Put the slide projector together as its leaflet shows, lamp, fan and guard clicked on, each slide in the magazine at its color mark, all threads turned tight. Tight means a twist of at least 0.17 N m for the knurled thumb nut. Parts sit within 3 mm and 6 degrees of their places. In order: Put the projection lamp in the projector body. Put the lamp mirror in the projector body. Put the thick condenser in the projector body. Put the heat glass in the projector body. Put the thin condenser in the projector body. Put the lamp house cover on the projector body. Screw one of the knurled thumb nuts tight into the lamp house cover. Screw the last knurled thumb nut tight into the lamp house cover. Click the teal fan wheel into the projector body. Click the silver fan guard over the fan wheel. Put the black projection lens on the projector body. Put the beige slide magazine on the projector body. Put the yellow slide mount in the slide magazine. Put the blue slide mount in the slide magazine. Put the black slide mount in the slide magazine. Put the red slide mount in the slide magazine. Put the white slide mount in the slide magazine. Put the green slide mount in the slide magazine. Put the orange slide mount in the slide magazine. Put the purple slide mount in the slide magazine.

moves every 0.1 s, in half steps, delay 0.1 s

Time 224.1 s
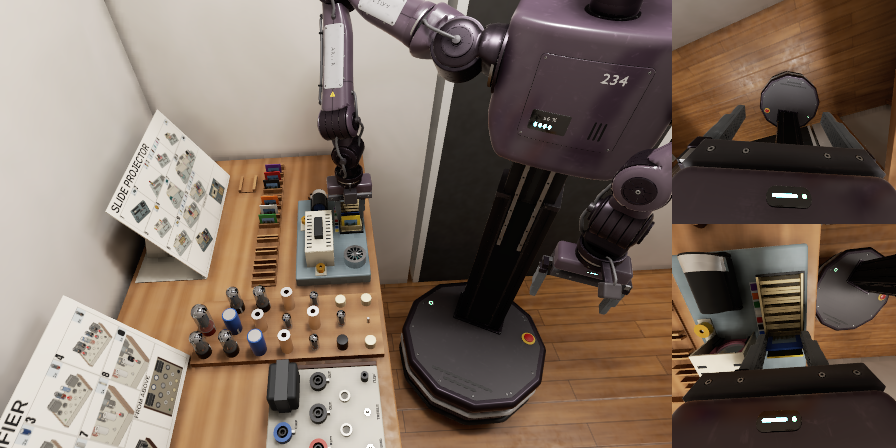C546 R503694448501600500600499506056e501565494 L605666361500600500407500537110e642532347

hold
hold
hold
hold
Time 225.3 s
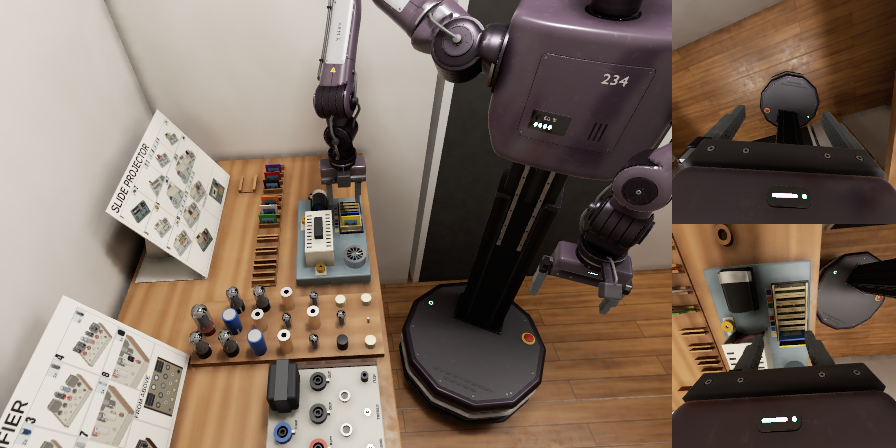C546 R493681455500600500600500506059e511555500 L605666361500600500407500536110e642532347

R424504562
R421510564
R422508563
R425508563
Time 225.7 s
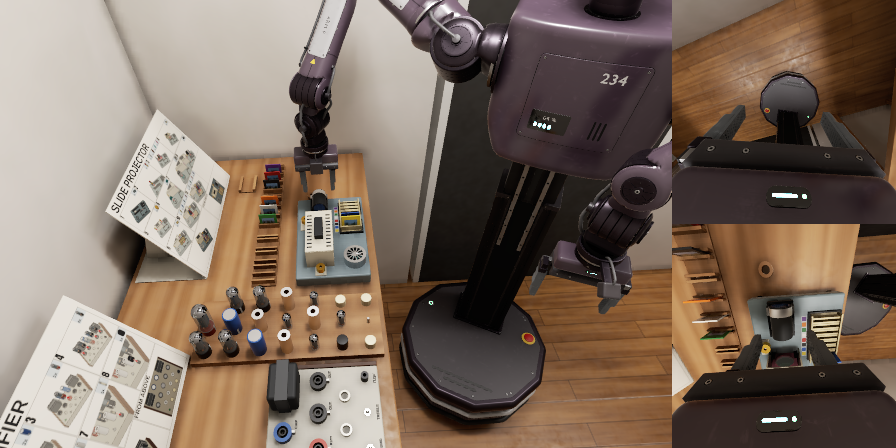C546 R476684469500600500600500506064e511554500 L605666361500600500407500537110e642532347

R423508564
R423510564
R423510564e478528492
R424510562
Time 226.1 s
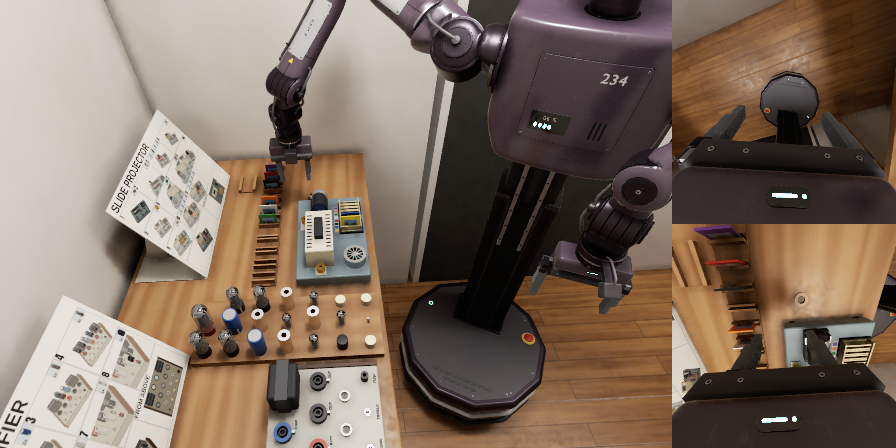C546 R460686482500600500600500506064e507558498 L605666361500600500407500537110e642532347

R425514560
R433524557500498503500
R442534549
R465534530
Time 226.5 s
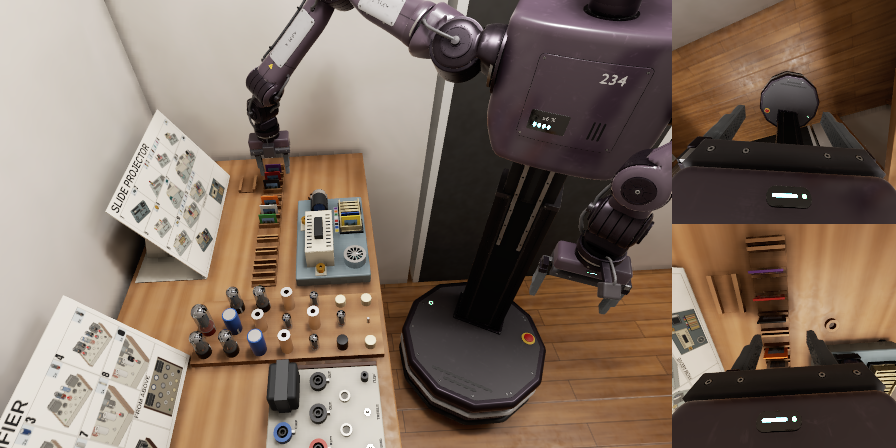C546 R443693495500600500600500507064e500567493 L605666361500600500407500537110e642532347

R487528513
R500514503
R503502500
hold
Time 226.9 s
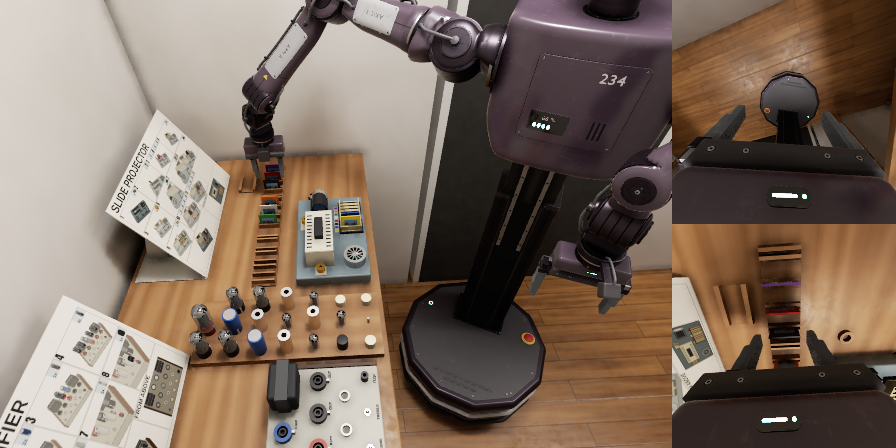C546 R442696496500600500600500507064e498571492 L605666361500600500407500537110e642532347

hold
R501506502500504500500
R501516502500506500500
R503524500500504500500
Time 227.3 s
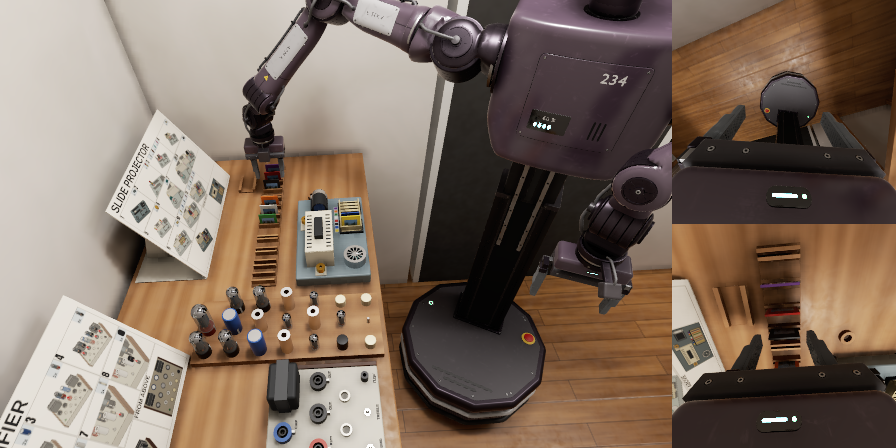C546 R442698496500600500600500505064e497572491 L605666361500600500407500537110e642532347

R503528500
R503524500
R503518500
R503510500
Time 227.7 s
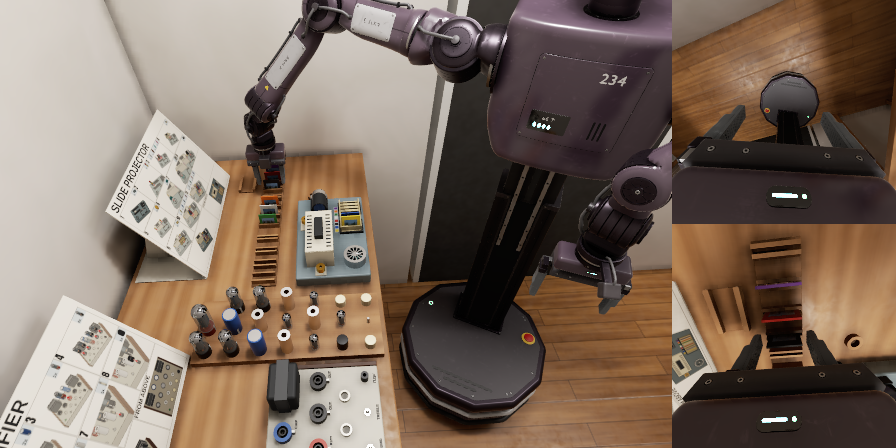C546 R442704496500600500600500504064e495576489 L605666361500600500407500537110e642532347

R503502500
hold
R503496503500500500474
hold
hold
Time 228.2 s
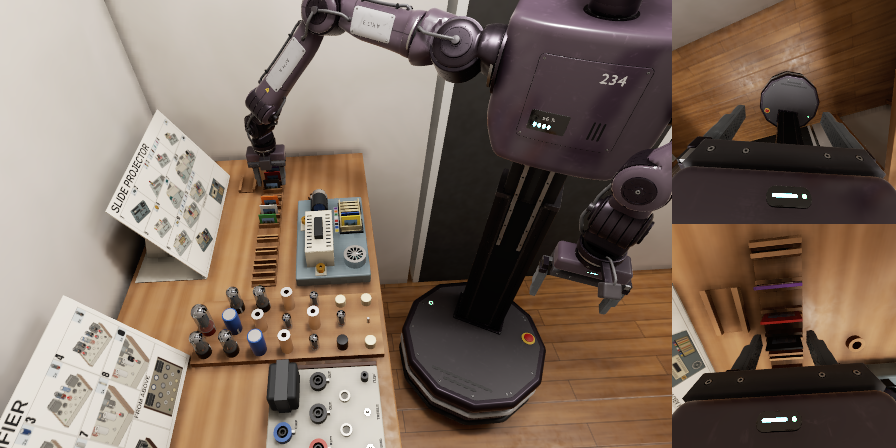C546 R442704496500600500600500504051e495576489 L605666361500600500407500537110e642532347

hold
R503498500
hold
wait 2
R503484500
